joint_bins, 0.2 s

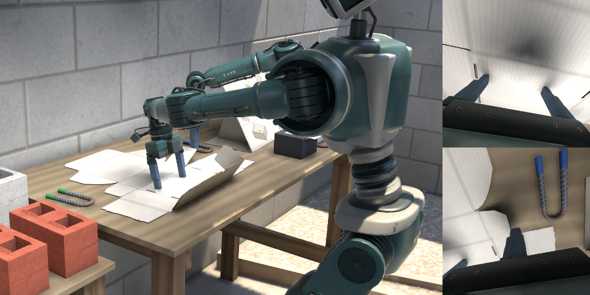R joints 89 20 -113 55 -79 70 -147, 598 -188 830, 2 -3 -100, 0 -100 3, 0. L joints 75 3 -92 45 -89 88 -138, 524 40 797, -25 0 -97, 1 -100 0, 109. Torso joints 372. Base. Camera -424 1324 1398, 50 -82 -30, -85 -53 4

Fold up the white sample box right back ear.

130 126 134 127 133 131 129 1 128 127 128 127 128 128 127 255 128 128 128 128
